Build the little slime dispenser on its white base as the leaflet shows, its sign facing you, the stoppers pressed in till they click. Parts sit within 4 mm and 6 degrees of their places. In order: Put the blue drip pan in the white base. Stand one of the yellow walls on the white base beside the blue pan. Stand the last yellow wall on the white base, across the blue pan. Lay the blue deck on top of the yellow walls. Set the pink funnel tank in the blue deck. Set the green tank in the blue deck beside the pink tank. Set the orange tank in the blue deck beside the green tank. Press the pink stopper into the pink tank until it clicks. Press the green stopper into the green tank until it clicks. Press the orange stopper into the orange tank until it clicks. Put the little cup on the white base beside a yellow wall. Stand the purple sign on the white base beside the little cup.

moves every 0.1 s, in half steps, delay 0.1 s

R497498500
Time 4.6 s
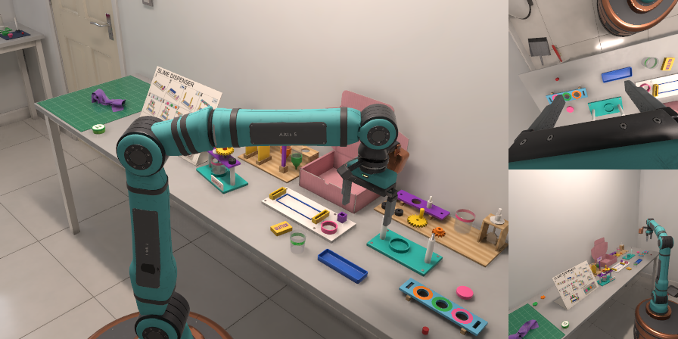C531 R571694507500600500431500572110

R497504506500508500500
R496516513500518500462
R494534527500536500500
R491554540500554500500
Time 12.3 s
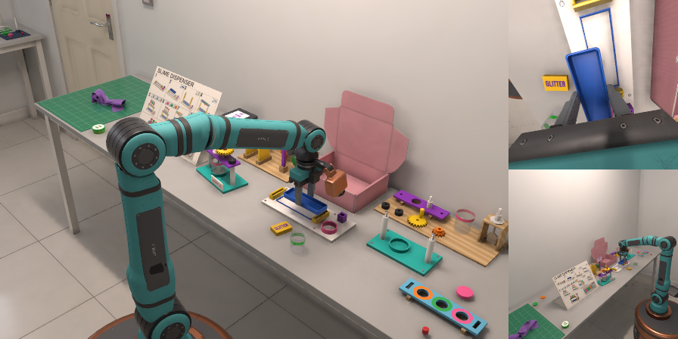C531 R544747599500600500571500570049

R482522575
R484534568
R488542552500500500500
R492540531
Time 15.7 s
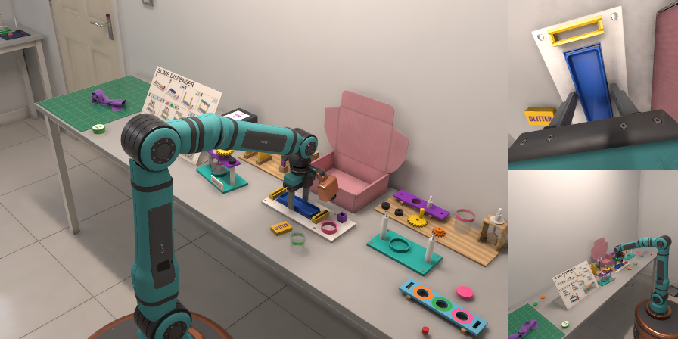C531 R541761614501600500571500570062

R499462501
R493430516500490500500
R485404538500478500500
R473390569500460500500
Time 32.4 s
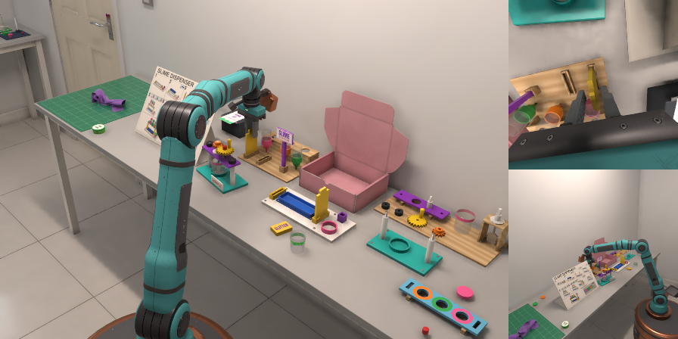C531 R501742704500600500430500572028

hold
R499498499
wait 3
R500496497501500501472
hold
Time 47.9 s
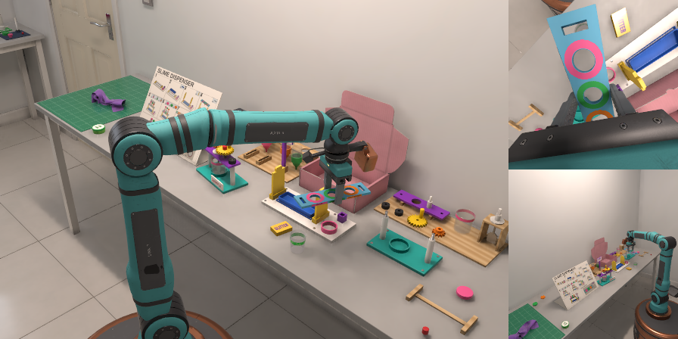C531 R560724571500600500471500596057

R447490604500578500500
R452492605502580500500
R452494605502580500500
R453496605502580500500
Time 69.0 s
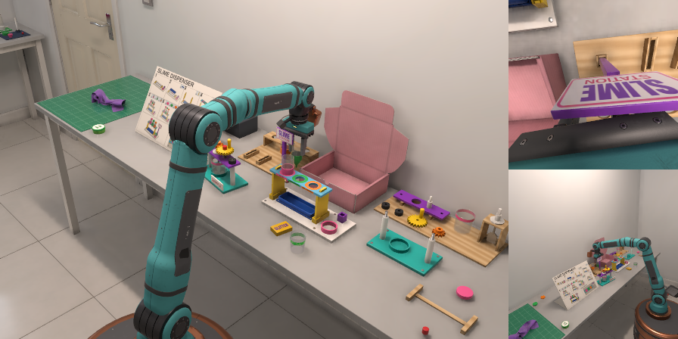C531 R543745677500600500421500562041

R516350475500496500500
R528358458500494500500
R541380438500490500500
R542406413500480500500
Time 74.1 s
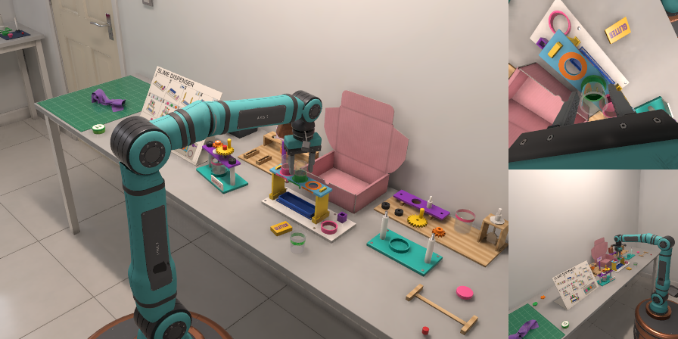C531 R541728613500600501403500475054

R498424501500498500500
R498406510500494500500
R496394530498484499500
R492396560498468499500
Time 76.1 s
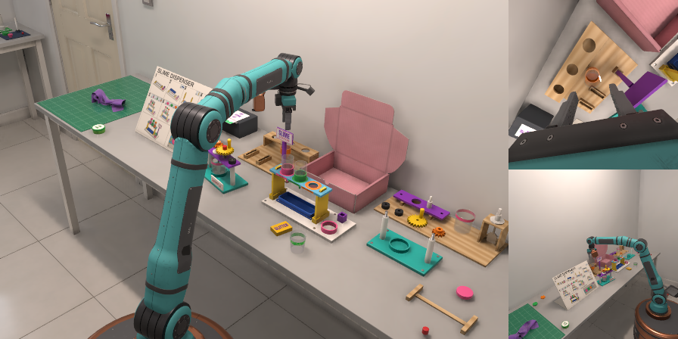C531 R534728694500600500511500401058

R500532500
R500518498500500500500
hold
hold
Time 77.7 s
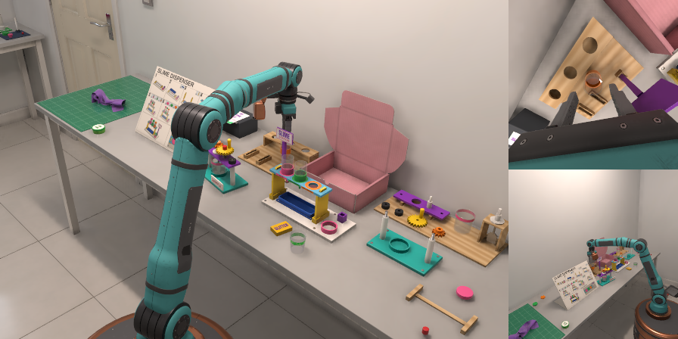C531 R534735694500600500512500401058

R500564496
R500558496
R500546496
R500530496
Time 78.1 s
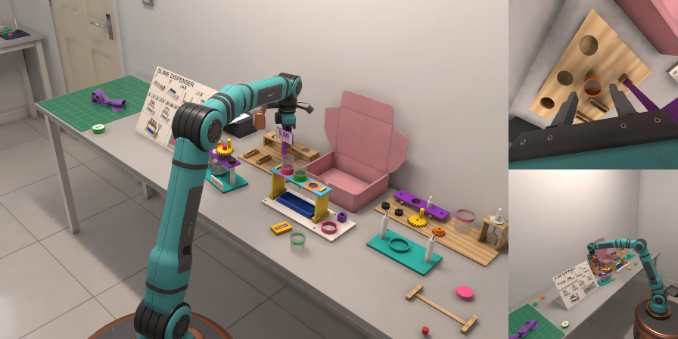C531 R534745694500600500512500401058

R500516498
hold
hold
hold
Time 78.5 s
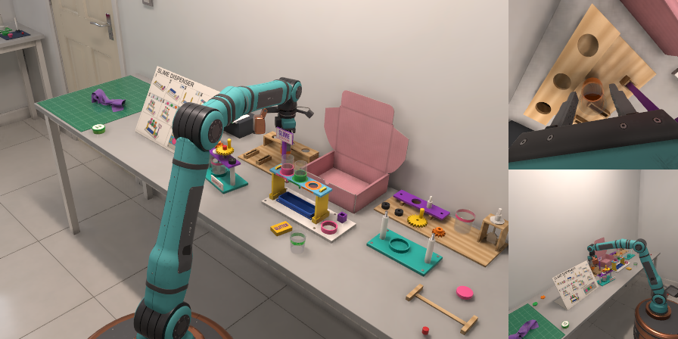C531 R534749694500600500512500401058

hold
R500496498500500500480
hold
hold
hold
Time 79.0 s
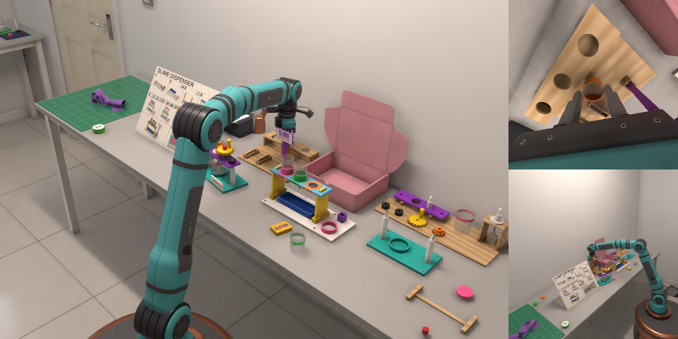C531 R534748694500600500512500401041

R500486496
R500466496500500500496
R508436485500502500500
R522408466502506500500
R541394440502510500500
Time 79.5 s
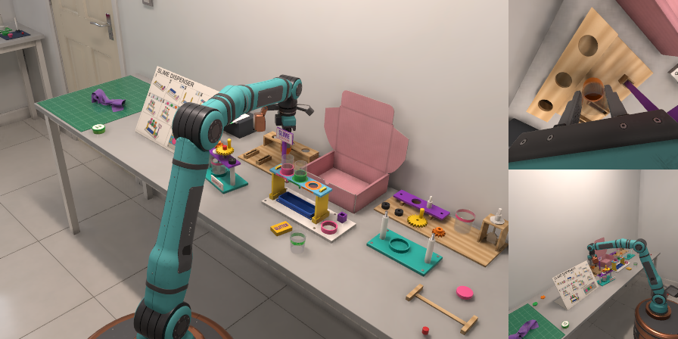C531 R535745693500600499511499401041

R557396416500514500500
R568406396500518500500
R571418383500520500500
R566426371500522500500
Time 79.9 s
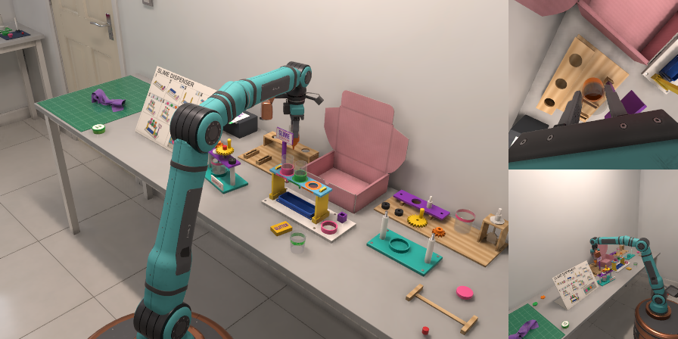C531 R542729682500600500505500400041

R554432361500520500500
R540436356498520498500
R526440349498518498500
R514444347498516498500
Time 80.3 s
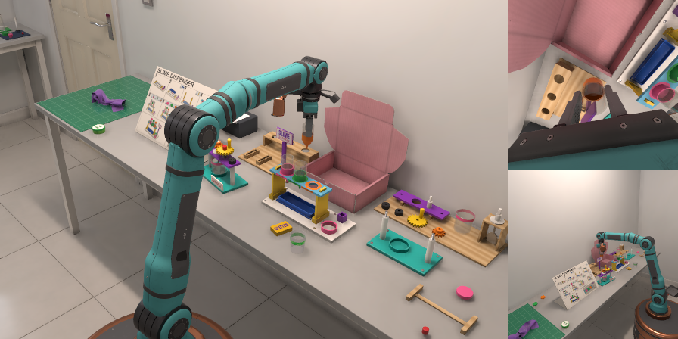C531 R552717661499600501493501400041

R503446345500516500500
R496450345500516500500
R490454344500516500500
R487466346498514500500
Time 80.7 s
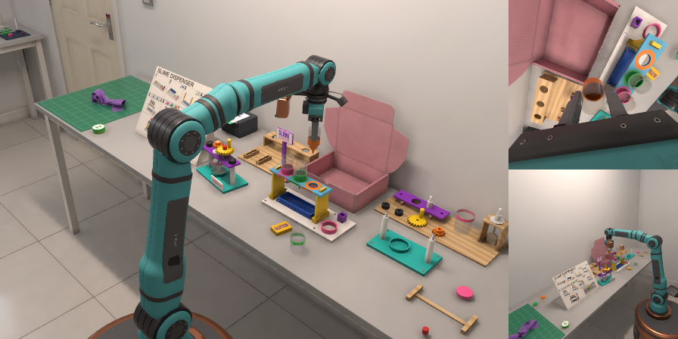C531 R554709636500600501484501401041

R486482348498514500500
R487508368498512500500
R489538396498510498500
R491562430
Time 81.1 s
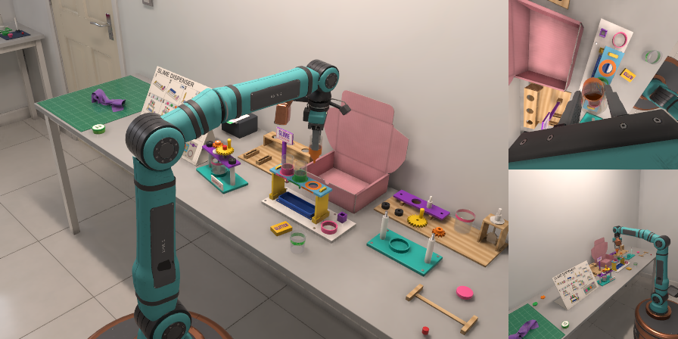C531 R552705612500600501476501403041

R494574462
R497568482500502500500
R498554494
R498538499
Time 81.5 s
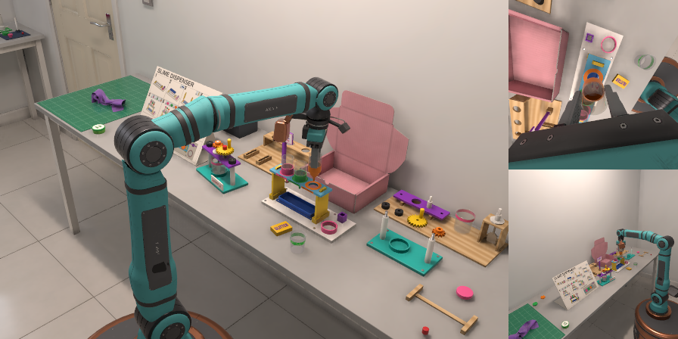C531 R551716603500600500474500404041

R498522499
R498510499
hold
R498500501
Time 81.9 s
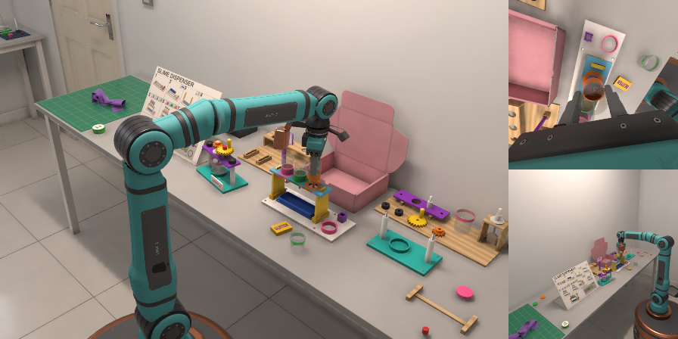C531 R551721603500600500473500404041

hold
R498498501
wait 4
R496498501
hold
hold
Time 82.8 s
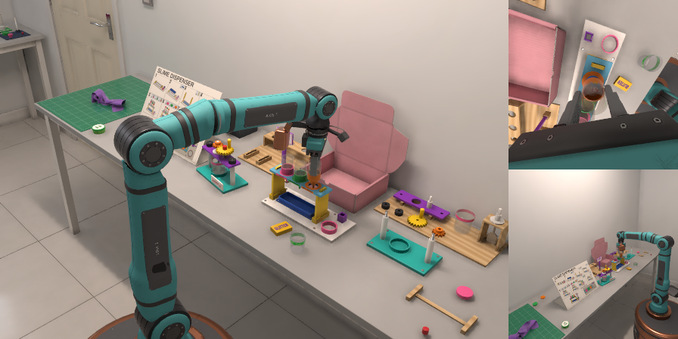C531 R551722603500600500473500404041

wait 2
R498500501
R498504501
R499510502
R498512501501500502500
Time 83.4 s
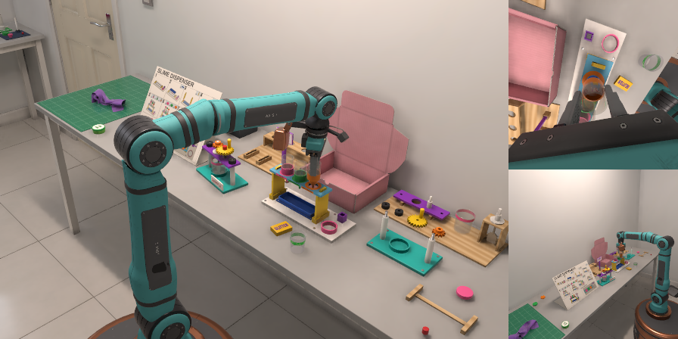C531 R551722603500600500473500404041

R498514501
R498512501
R498512499
R498512499
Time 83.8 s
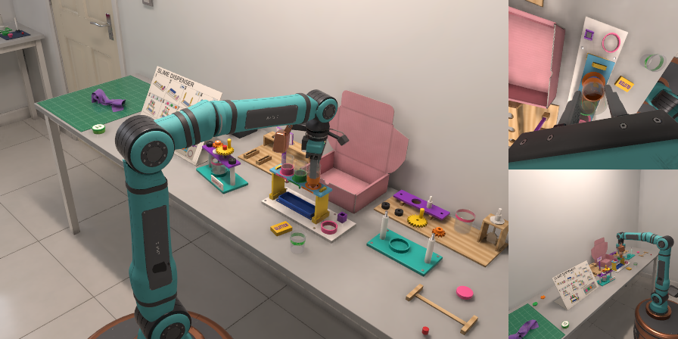C531 R551725604499600500473500404041

R498512499
R498512501
R498512501
R498512499
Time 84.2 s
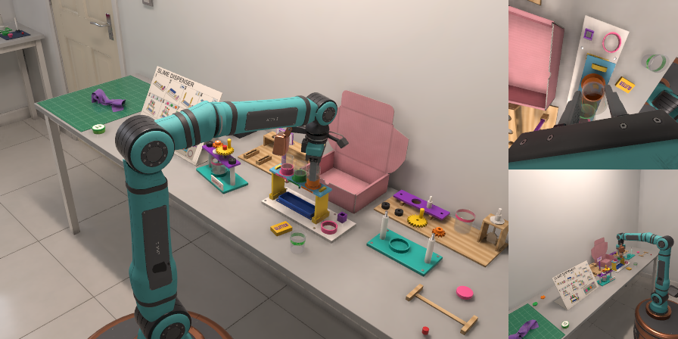C531 R551727604499600500473500404041

R498512499
R498508499
hold
hold
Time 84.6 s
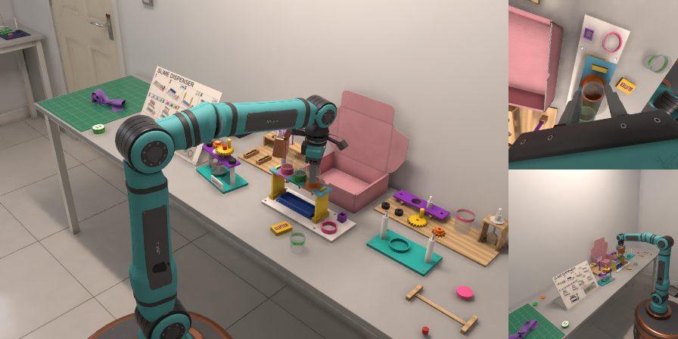C531 R551729603499600500473500404041

R498498499
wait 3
R498498501500500500513
R500500500
hold
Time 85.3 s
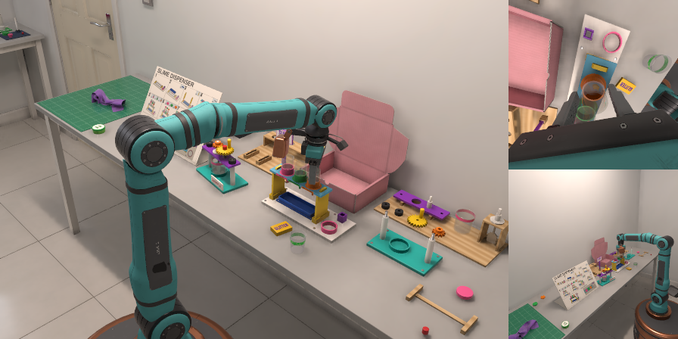C531 R551729603499600500473500404054

hold
R498498499
hold
R498492499
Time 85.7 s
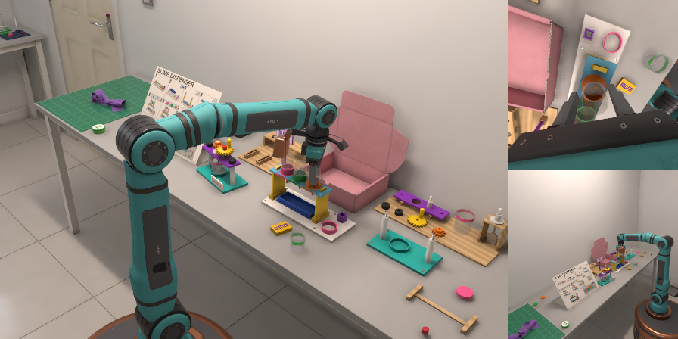C531 R551729603499600500473500404054

R498474499
R499452498
R499430498
R508420492
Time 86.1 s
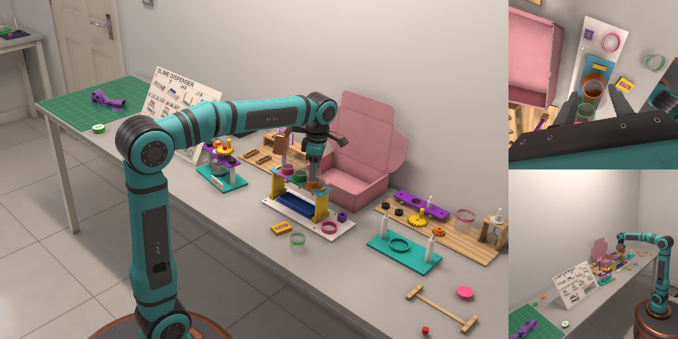C531 R551725603499600500473500404054

R526418472
R552426448500502500500
R580444422500504500500
R599464402
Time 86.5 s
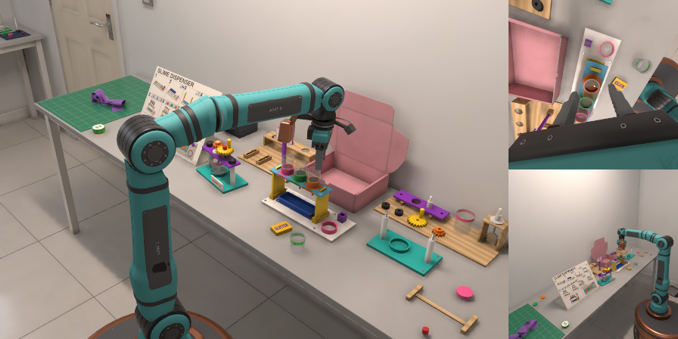C531 R556712599499600501473500404054

R613484391499504498500
R617496385499506498512
R618504384
R618512385498506499500
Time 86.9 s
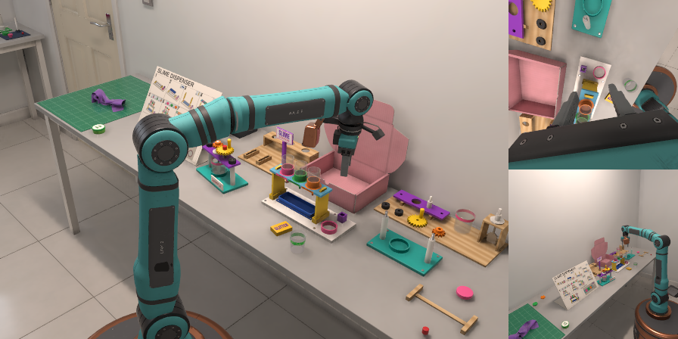C531 R574709582499600501470501405065

R617518386497506499500
R617522385
R616530386497506499500
R616534387
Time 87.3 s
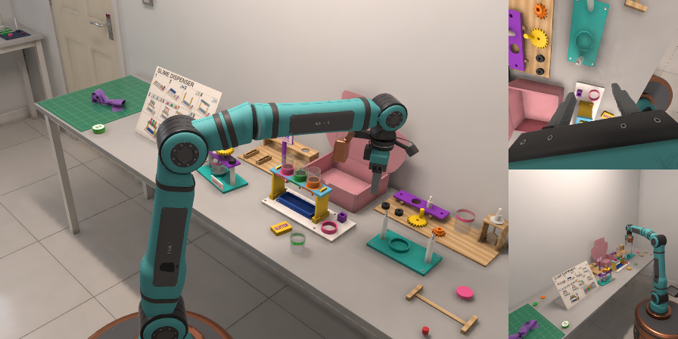C531 R594712563499600501468500405066

R614540389499506498500
R614544390
R611550390499506498500
R611556391
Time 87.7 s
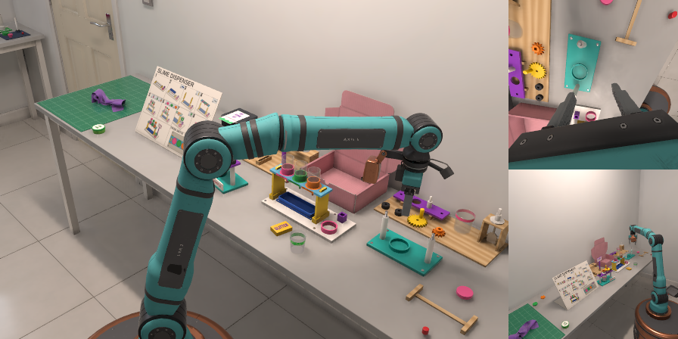C531 R612719545499600501465501406066

R609560393497504499500
R607564395497504499500
R605570399499506498500
R599578403
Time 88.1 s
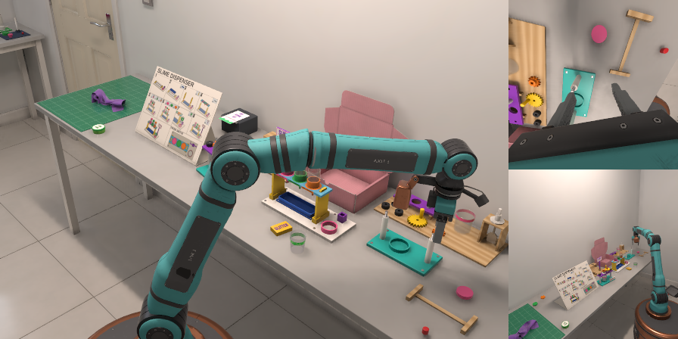C531 R631729528499600500463500407066

R588590413499504498500
R572596429
R551592451
R531580470499502498500
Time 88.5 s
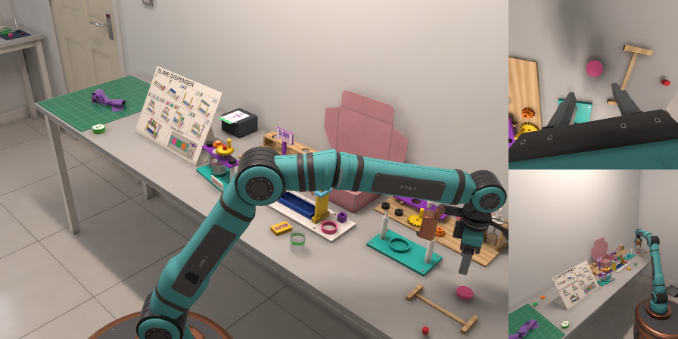C531 R645744514500600500461500408066

R513560484
R503544492
R499526498
R498514501
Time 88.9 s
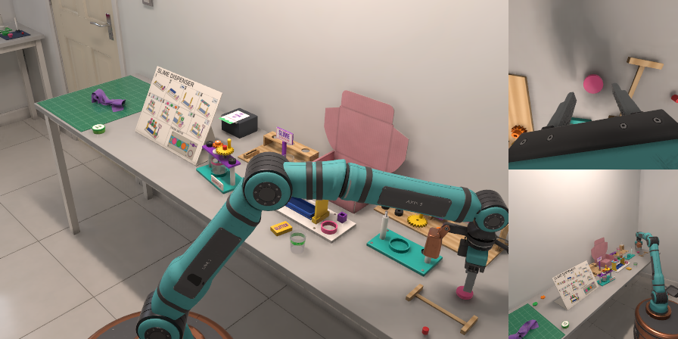C531 R648754511500600500460500408066

hold
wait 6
R496496502
hold
hold
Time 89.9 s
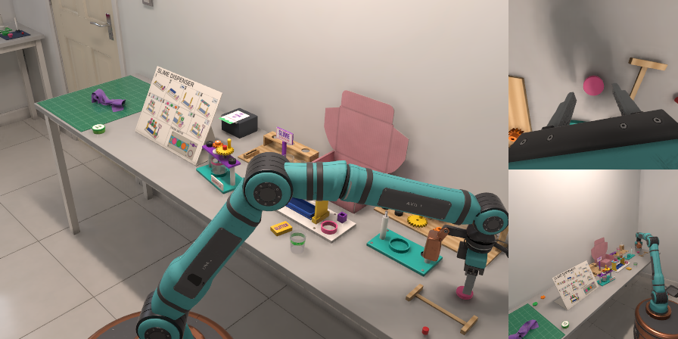C531 R648756511500600500460500408066

hold
R497516499
R496534500
R496544500
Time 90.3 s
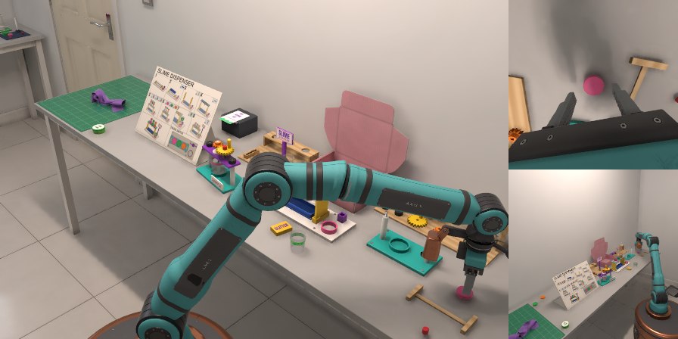C531 R648757511500600500460500408066

R496542502
R498528501
R498516501
hold
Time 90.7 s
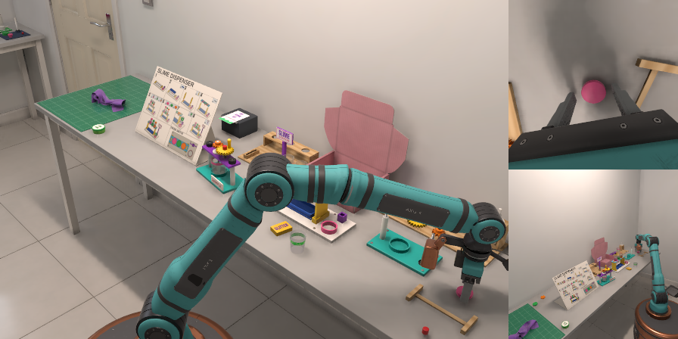C531 R648764512500600500460500408066

hold
hold
R497498499
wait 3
R498496501500500500469
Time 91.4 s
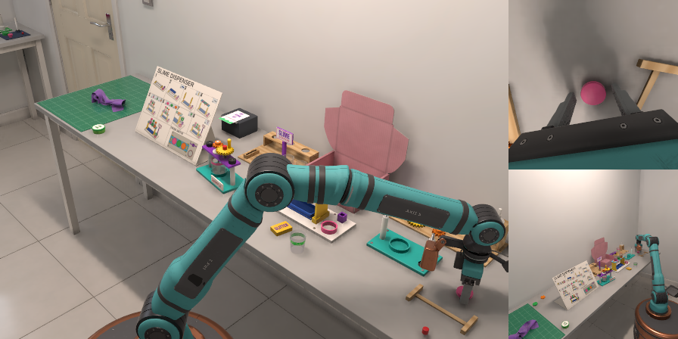C531 R648765511500600500460500408066

hold
hold
hold
R496494502
R493474503
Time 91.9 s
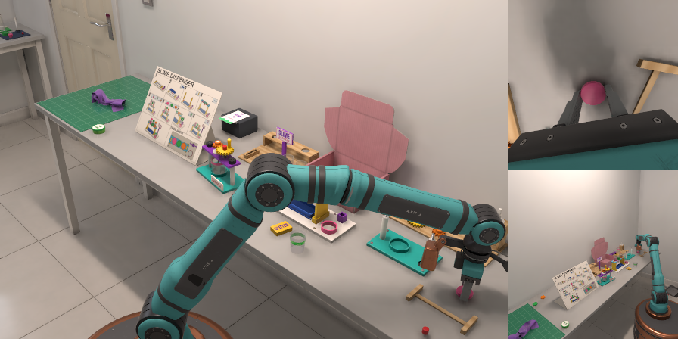C531 R648764512500600500460500408042

R486448508500500500490
R460418524
R432400545
R403398564
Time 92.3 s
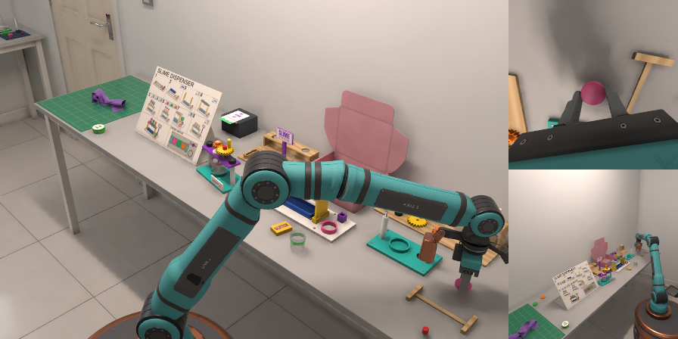C531 R645757514500600500460500408042

R384406579
R374420586
R369428590
R365434592
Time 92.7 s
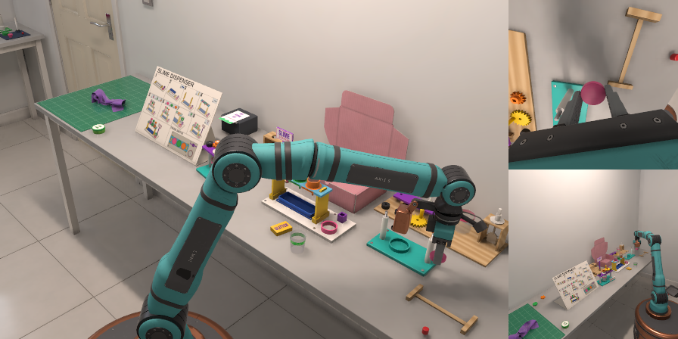C531 R627742526500600500460500408042

R365434592
R365436592
R366436593
R368438597
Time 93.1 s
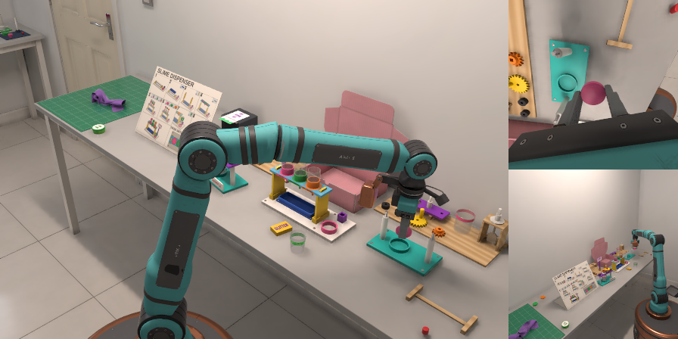C531 R605732541500600500460500408042

R369440601
R372444606
R375446609
R377448613
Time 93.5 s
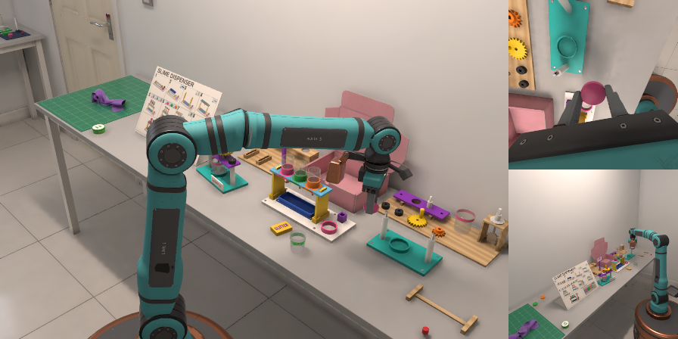C531 R585723557500600500460500408042

R379450616
R383454621
R385458627
R392464632501498502500
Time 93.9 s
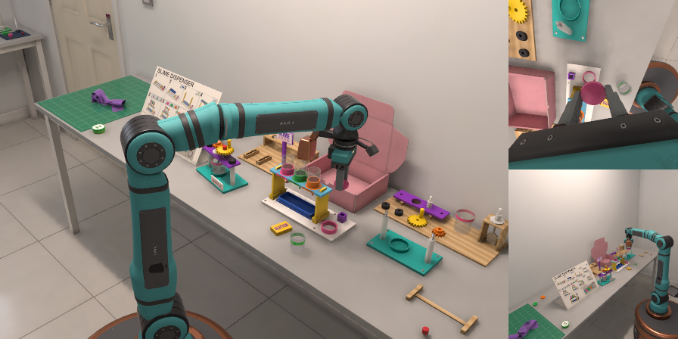C531 R566715576500600499460500408042

R394468636
R400472640
R400474641
R403482640
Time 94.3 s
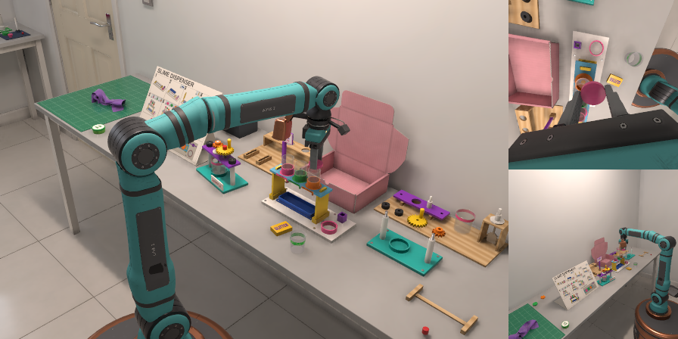C531 R549710598500600499461499408042

R407492634
R423510614
R438524590
R461534556
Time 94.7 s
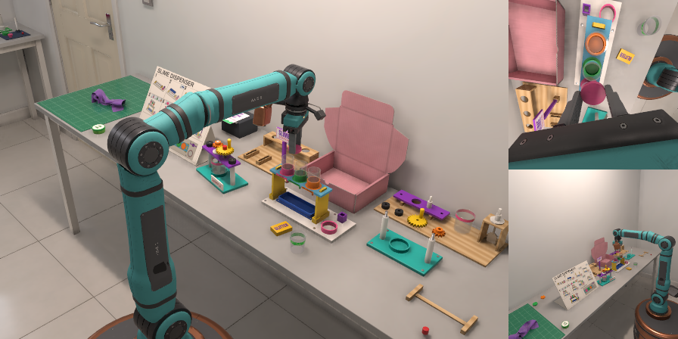C531 R535710618500600499461499408042

R478536529
R491530510
R497518503
hold
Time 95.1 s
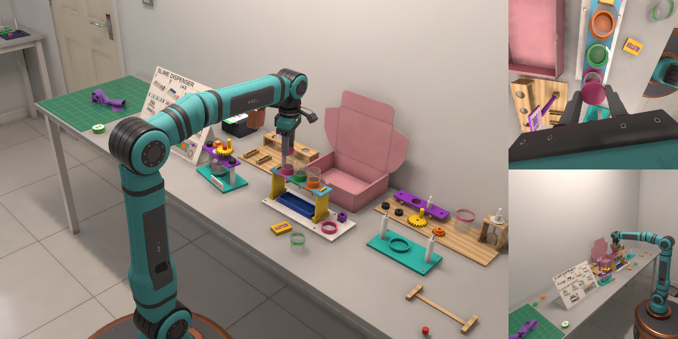C531 R531716624500600500461500408042

R500502500
hold
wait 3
R498500496
hold
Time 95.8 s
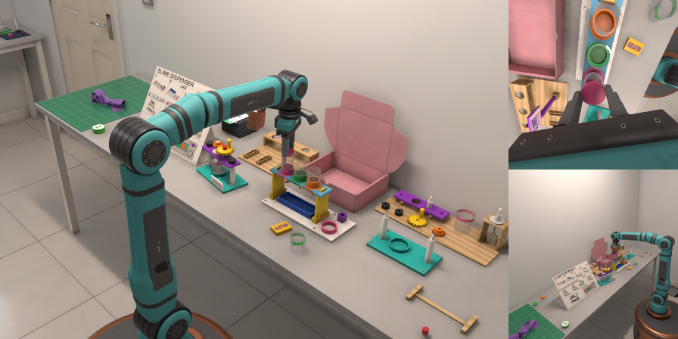C531 R531716624500600500461500408042

hold
R499498498
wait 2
R499502498
R501506497
R501510497
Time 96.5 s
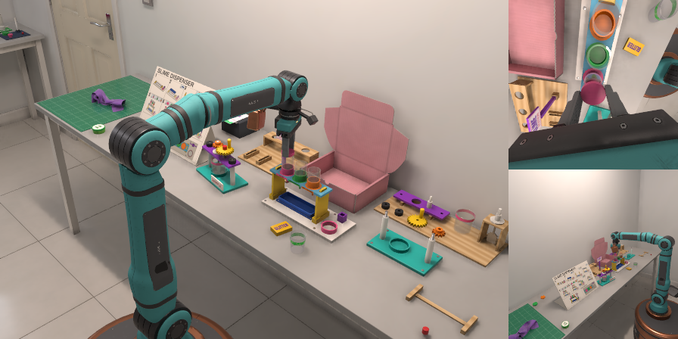C531 R531717624500600500461500408042

R501512497
R499512498
R499514498
R497514499
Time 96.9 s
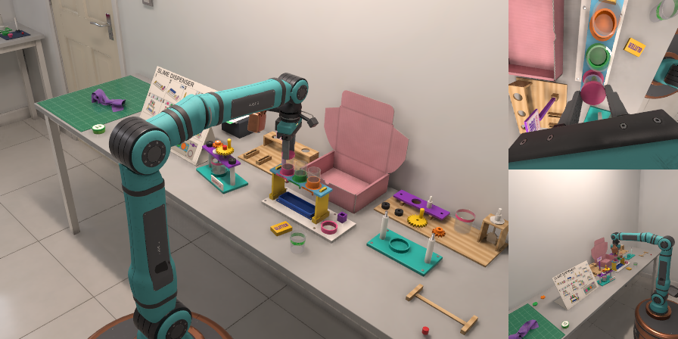C531 R531719624500600500461500408042

R497514499
R497514499
R499520498500500500500
hold
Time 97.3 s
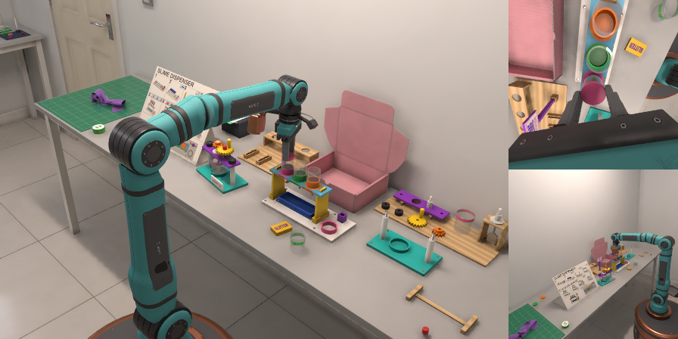C531 R531720624500600500461500408042

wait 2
R499508498
R499500498
R499498498
R497498499500500500514
